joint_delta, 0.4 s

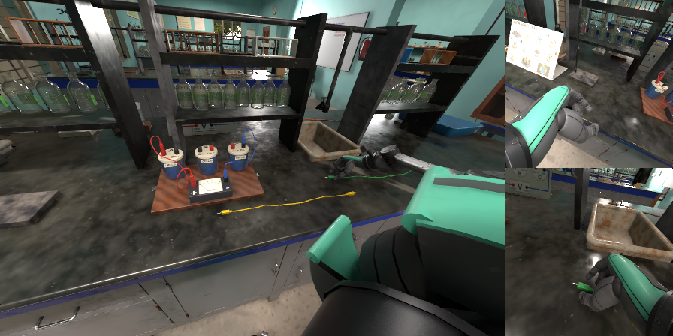R joints 115 109 -127 57 140 -46 -30, 294 -744 23, 29 37 -88, 81 -59 1, 15, tips 15 26 124, 16 68 126, 7 43 74, -10 41 66, -22 39 60. L joints 4 42 31 128 73 -83 46, 432 297 222, 18 -69 -70, -97 -25 0, 16, tips 15 -25 124, 15 -69 126, 6 -44 74, -10 -40 66, -22 -39 60. Torso joints 289. Base. Head -41 33. Camera 102 -58 480, 59 -55 -59, -65 -76 5

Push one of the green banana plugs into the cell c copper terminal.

R520490467486518506487501t500500500i501500500m500500500r500500500l501500499 Lt500501500i501501500m500500500r500500500l500500499 B500500500 E500500
